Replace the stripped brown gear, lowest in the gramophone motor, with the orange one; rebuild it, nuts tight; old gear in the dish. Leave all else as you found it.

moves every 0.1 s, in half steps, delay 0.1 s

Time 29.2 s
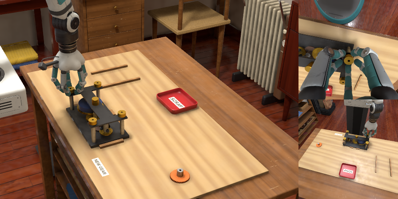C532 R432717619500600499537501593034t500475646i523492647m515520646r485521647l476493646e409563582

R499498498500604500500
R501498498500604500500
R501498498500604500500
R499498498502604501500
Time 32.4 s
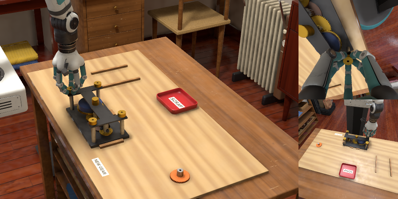C532 R432718619500600500439500579019t500482646i517497646m510514646r490514646l483496645e409563582

R504496495500396500500i467506476m481477478
R503498497500396500500
R503498497502396501500r520477478l530505479
R503496497502396501500
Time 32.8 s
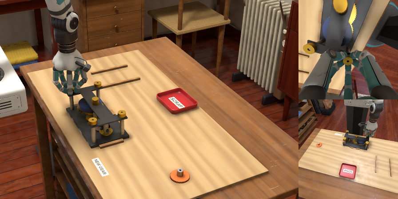C532 R432717619500600500400500504019t500482646i517497646m509514646r490514646l483496646e409563582

R503496497501400498500
R503494497501414498500
R502494499500436500500
R502496499500466500500
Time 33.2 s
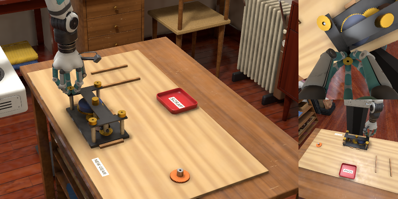C532 R432717618500600500422500437019t500482646i517497646m509514645r490514646l483496646e409562581

Rm481477479r522477477
hold
hold
R502486499i468505476r521478478
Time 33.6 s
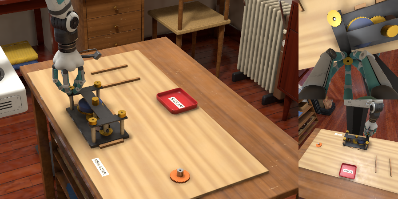C532 R432717619500600500433500426019t500482646i517497646m509514645r490514646l483496646e409562581

R502474499502504501500
R502466501502518501500
R499466504500536500500
R496478520500562500500
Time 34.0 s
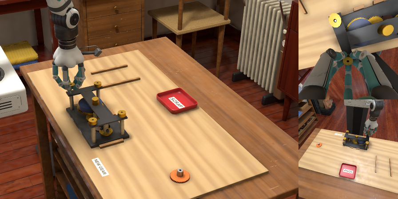C532 R432713619500600500429500429019t500482646i517496646m509514645r490514646l483496646e407560578

R496492534500584500500
R497504541498594499500
R496512543500598500500
R494518542500600500500
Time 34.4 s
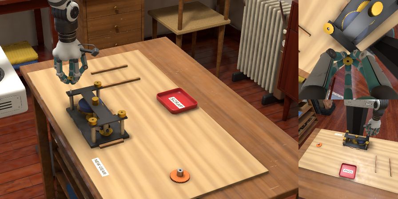C532 R432710624500600500405500469019t500482646i517496646m509514645r490514646l483496646e406561580

R495520540500598500500
R495522538501598498500
R496526536501598498500t500522486i467505476m480478480r522478479
R494528534502598501500
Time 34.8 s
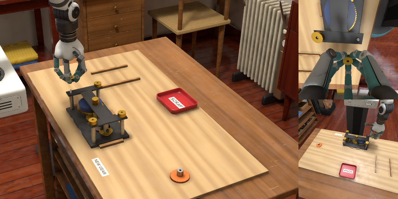C532 R431715635500600499413501549019t500482646i517496646m509514645r490514646l483496646e407565588

R497530532502598501500
R498532529500600500500
R497536526500602500500
R496540522501598498500
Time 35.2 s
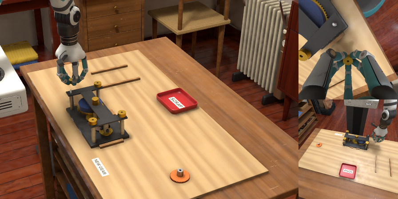C532 R430723642500600499468501595019t500482646i517496646m509514646r490514646l483496646e408572595

R497544518501592498500
R499542512502570501500
R499540504502542501500
R498532499502518501500
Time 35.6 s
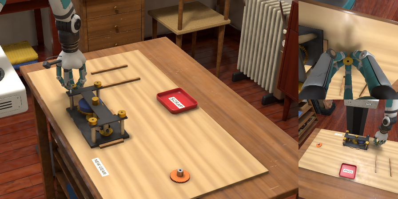C532 R429731646500600499527501596019t500482646i517496646m509514646r490514646l483496646e410580603

R499522498
R501510498500502500500t500512494i482503490m489488491r512488491l516503491
R501504498t500501500i499500500m500499500r500499500l501500500
Rt500499500i501500500m500501500r500501500l499500500
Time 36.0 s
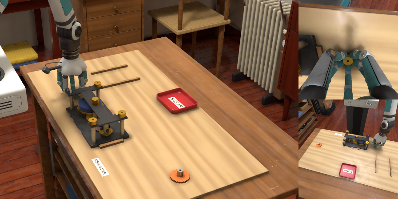C532 R429738647500600500540501592019t500482646i517496646m509514646r490514647l483496646e412584605

hold
Rt500500499i500500499m500500499r500501499l500500499
Rt500499499m500500499l500500499
Rt500495499i504498499m503504499r498504499l496498499
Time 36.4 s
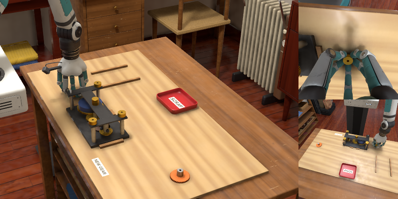C532 R429738647500600499540501592023t500479646i520496647m511516646r489516647l480495646e412584606

Rt500491500i509496499m506508500r494508499l492496500
Rt500493501i508495500r495507500
Rt500497501i505497501m504505501l496497501
Rm501501501l499499501
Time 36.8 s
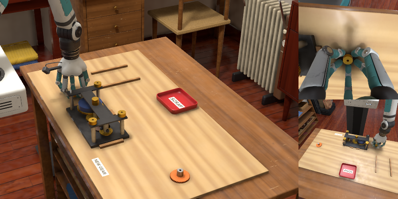C532 R429738647500600499540501592038t500472646i526493646m515521646r485521646l475492646e412584606

hold
Ri499500500
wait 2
R499484498501518498500
R499468498501538498500t500501500i499500500r500499500l501500500
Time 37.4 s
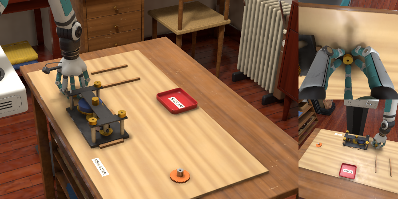C532 R429738647500600499541501591040t500472647i527491647m516522647r483523646l473491647e412584606

R499456498500564500500r501499500
R501452496500586500500
R504448495500596500500
R506448493500600500500
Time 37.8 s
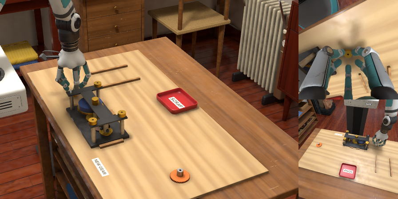C532 R430730647500600500576500565039t500473647i526492647m516522647r484522646l474491647e410578601

R511452491500600500500
R516454488500600500500
R520458483500600500500
R524460480500600500500
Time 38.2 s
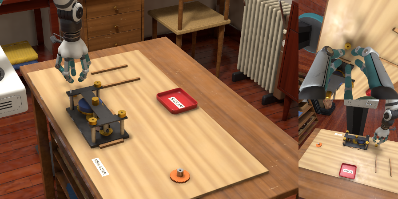C532 R432719645500600500599500487039t500473647i526492647m516522647r484522646l474491647e408571595

R529466477500600500500
R532470476500600500500
R534476474500598500500
R537478473500598500500
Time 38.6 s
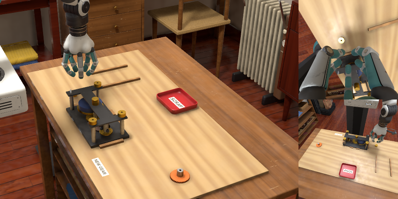C532 R439712640499600500564501423039t500473647i526492647m516522647r484522646l474491647e410567588

R537484471498600499500
R537488471499600498500
R539492472501596498500
R540496470500590500500
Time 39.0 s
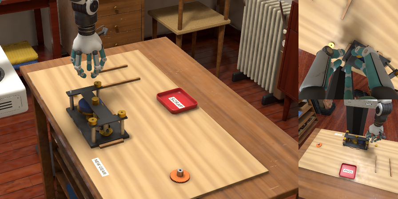C532 R447709635500600500496500400039t500473647i526492647m516522647r484522646l474491647e412565584

R532504474500568500500
R524508480500542500500
R514504487501518498500
R505500495501506498500
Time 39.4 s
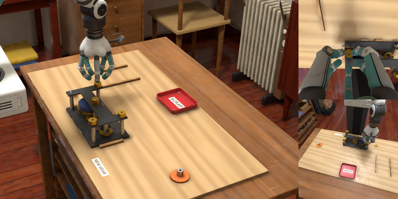C532 R454710630499600501454500411039t500473647i526492647m516522647r484522646l474491647e416566582

R499498498
hold
hold
R499506498
R499518498
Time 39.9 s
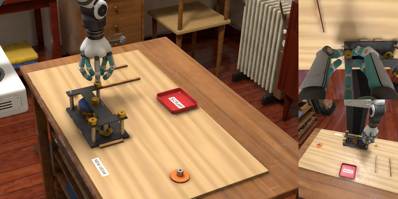C532 R454710630500600501453501412039t500473647i526492647m516522647r484522646l474491647e416566582

R501526498
R501528496
R499522496500500500500
R499514498
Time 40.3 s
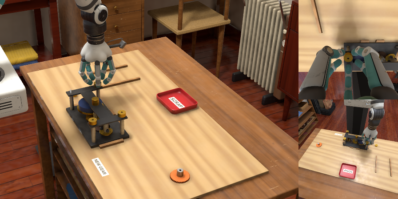C532 R454715630500600501453500412039t500473647i526492647m516522647r484522646l474491647e418568585

hold
hold
Rt500502500i498501500m499498500r500499500l502501500
Rt500505500i495502500m497495500r502496500l505502500
R499500498t500505500i495502500
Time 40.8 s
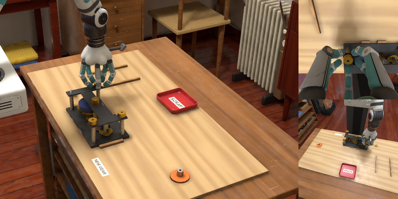C532 R454717630500600500453500412038t500473647i526492647m516522647r484522646l475492647e419570586

Rt500505500i495502500m497495500r503497500l505502500
Rt500505500i494502500m496495500r503497500l505502500
Rt500505500i494502500m496495500r503497500l505502500
Rt500505500i494502500m496495500r502496500l505502500
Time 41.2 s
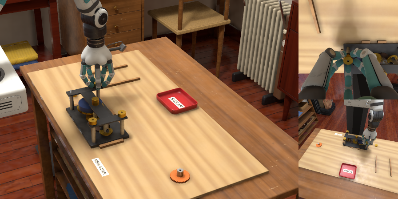C532 R454718630500600500453500412027t500479647i520494647m513517647r487518646l480494647e419570586

Rt500501499i498500499m499498499r500499500l502500499
Rt500506496i490503494m494492494r505493495l510503494
Rt500512493i483505489m489485489r510487491l517505490
Rt500516491i478507486m486481486r513483488l522507486
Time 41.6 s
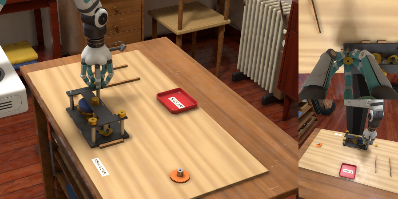C532 R454718630500600500453500412022t500481646i517494647m511515647r488516646l482494647e419570586

Rm487482487r512484489
hold
Ri480508487r511484489
Rt500514492l521506487
R499496498500494500500
R499496498500472500500
R499496498500444500500
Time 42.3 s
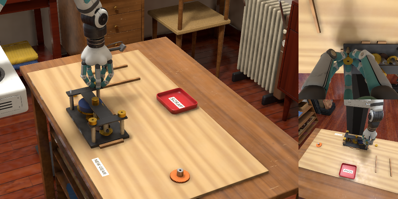C532 R454718630500600500457500410020t500482646i516494646m510514647r489516646l483494646e419570586

R499496498500420500500
R499496498500402500500
R499496496500394500500
R499496496500394500500
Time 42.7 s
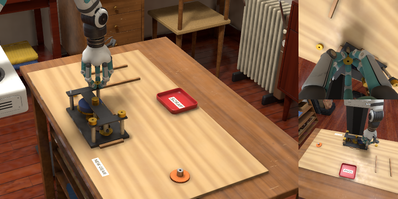C532 R454718630500600500518500402020t500482646i516495646m510514647r489516646l483494646e419570586

R499496496500394500500
R499496496500394500500
R499496496499392502500
R499496496499392502500
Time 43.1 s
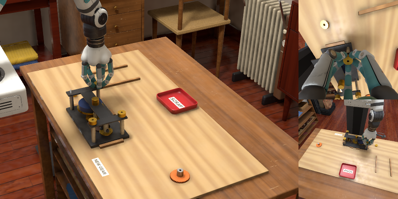C532 R454718630500600500576500435020t500482646i516494646m510514647r489515646l483494646e419570586

R499496496500394500500
R499496496500394500500m489482487l521507487
R499496496500394500500
R501496496500394500500
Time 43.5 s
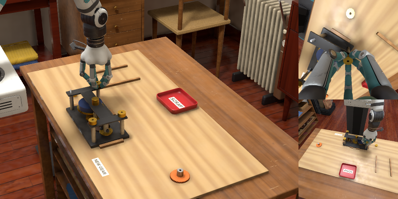C532 R454718630500600500598500519020t500482646i516494646m510514647r489516646l483494646e419570586

R501496496500392500500
R501496496500392500500
R501496496500394500500
R501496496500394500500
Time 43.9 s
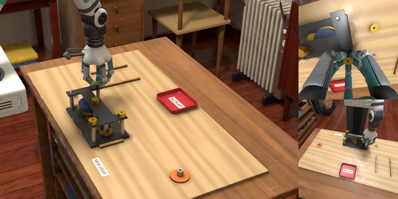C532 R454718630500600500563500578020t500482646i516494646m510514647r489516646l483495646e419570586

R501496496500394500500
R501496496500394500500
R501496496500392500500
R501496496500392500500
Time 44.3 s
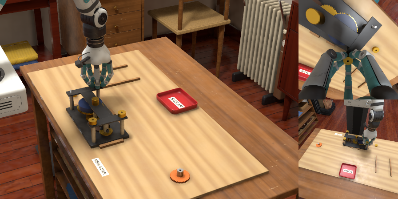C532 R454718630500600500479500598020t500482646i516494646m510514647r489516646l483495646e419570586

R501496496500394500500
R501496498500394500500
R501496498500394500500
R501496498500394500500
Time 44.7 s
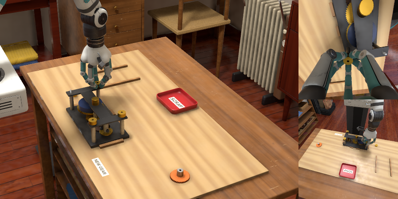C532 R454718630500600500416500554020t500482646i516494646m510514647r489516646l483495646e419570586

R501496498502392501500
R501496498502392501500
R501496498500394500500t500513493i482508489m490483488r509485490l519505488
R501496498500406500500t500506497i492504495m495492495r504493496l509503495
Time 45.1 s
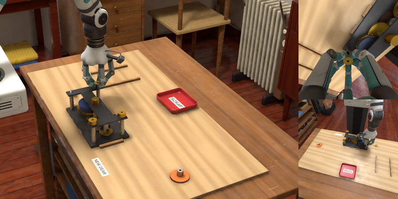C532 R454718630500600500403500477020t500482646i516494646m510514647r489516646l483495646e419570586

R499496498500422500500t500499500i500499500m500500501r501500500l500501500
R499496498500450500500m501500500r500501500l499500500
R499496498500478500500t500499500i501499500m501500500
Rm500500499r500501499l500500499
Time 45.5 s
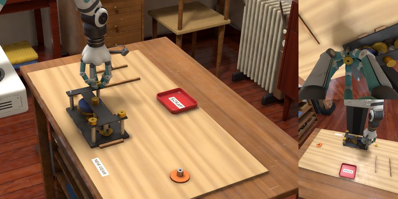C532 R454717630500600500423500436024t500480647i518494647m511516648r488517646l481494647e419570586

Rt500499499i502500499m501501499r499501499l499500499
Rt500495500i505499500m503504499r497504500l495498500
Rt500494500i505499500m504505499l495498500
R499498498502502501500t500496500m503504500l497499500
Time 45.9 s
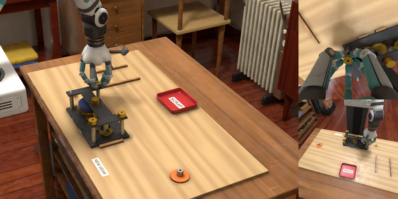C532 R454717630500600500425500434027t500479646i520493646m512517647r487518646l479494646e419570586

R499500498502524501500t500499500m501502500r499500500
R499500496500550500500r500499500
R499498496501576498500
R499498498501594498500
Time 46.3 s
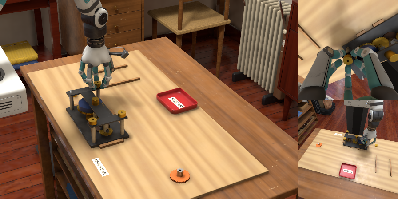C532 R454717630500600500414500449035t500475646i523492647m515521646r485521646l476493646e419570586

R500498500500602500500
R501498498500606500500
R499500498500606500500
R499500498500606500500
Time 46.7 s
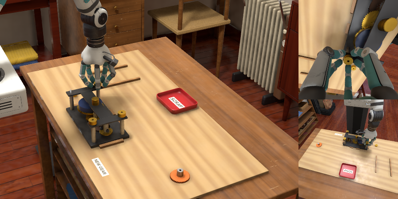C532 R454718630500600500404500529034t500475646i524492647m514521646r485520646l476493646e419570586

R499498498500606500500
R499498498500606500500
R499498498500606500500
R501498498500606500500
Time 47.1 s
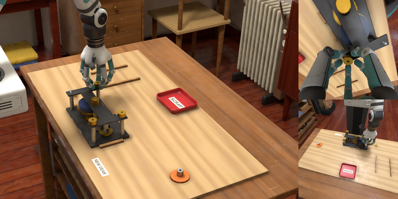C532 R454718630500600500453500588034t500475646i524492647m514521646r485520646l476493646e419570586

R501498498500604500500
R499498498500604500500
R499498498500606500500
R499498498500606500500
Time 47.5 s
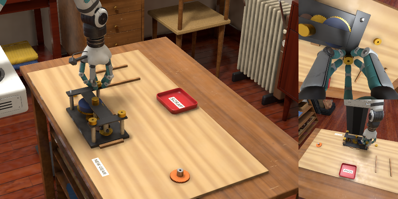C532 R454718630500600499529501596034t500475646i524492647m514521646r485520646l476493646e419570586

R499498496500606500500
R499498496500606500500
R501498498500606500500
R501498498501606498500
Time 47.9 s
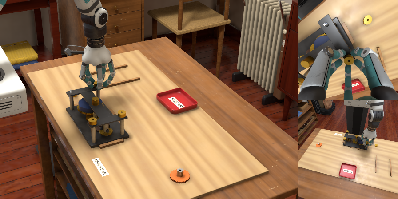C532 R454718630500600499588501547034t500475646i524492647m514521646r485520646l476493646e419570586

R499498498501606498500
R499498498500604500500
R499498498500604500500i499500499
R499498498500606500500t500504500i495501499m498497500r502497500l504501500
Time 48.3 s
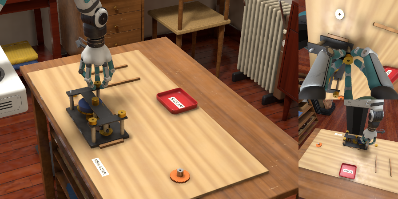C532 R454718630500600499596500471034t500475646i524492647m514521646r485520646l476493646e419570586

R499498498500606500500i495502500m498496500
R501498498501594498500t500504500r503497500l504501500
R499498498501578498500t500504500i496501500m498496500r503497500l505501500
R499498498500548500500t500505500i501500500m497496500r503497500l504501500
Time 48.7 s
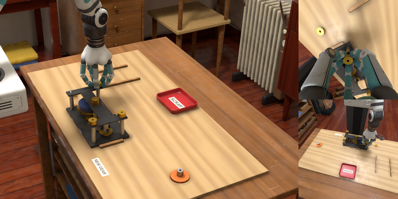C532 R454718630500600500552500414027t500479646i520493647m513517646r487517646l480494646e419570586

R499498498502516501500t500503500i500500499r502496500l502501500
R501498496502482501500t500499500m500501500r502496501l500500499
R501498496500452500500t500504498i494502498m497496498r502497498l506501498
R501500498500426500500t500510495i488504495m493490494r506492494l512504494
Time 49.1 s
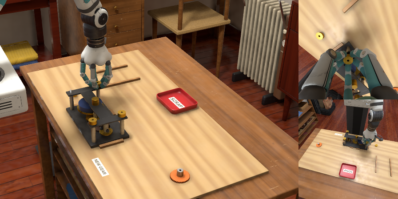C532 R454718630500600500544501410023t500480647i520493647m512516647r489515647l481494647e419570586

R499498498500406500500t500515492i482506491m489485490r511488490l518506490
R499498498500396500500t500515492i482505490r512487489l518505489
R499498498500394500500i482504490m490486490
R499498498500396500500t500513493l517504490
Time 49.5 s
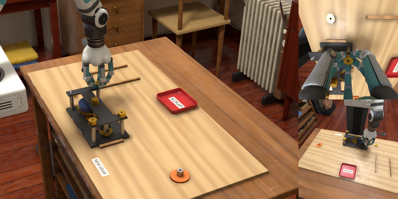C532 R454718630500600500593500464020t500482646i518495646m510514646r489514646l483496646e419570586

R499498498500396500500
R499496496500394500500i482503491l517503491
R499496496500394500500
R499498496500394500500
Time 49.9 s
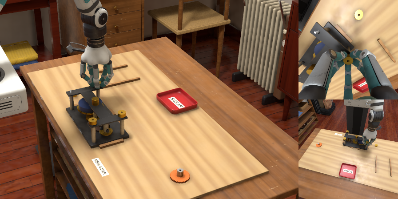C532 R454718630500600500591500540020t500482646i518495646m511514646r490514646l483496646e419570586

R499498496500394500500
R499498496500394500500i482502490m489486490r512488491
R499498496500396500500
R499498496500396500500
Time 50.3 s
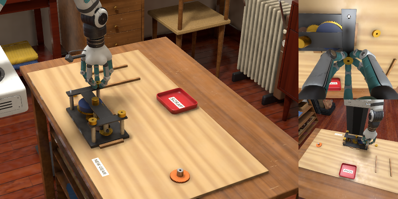C532 R454718630500600500536500593020t500482646i518495646m511514646r490514646l483496646e419570586

R499498496500394500500
R499498496500394500500
R499498496500394500500
R499498496500394500500r513488490l518502491
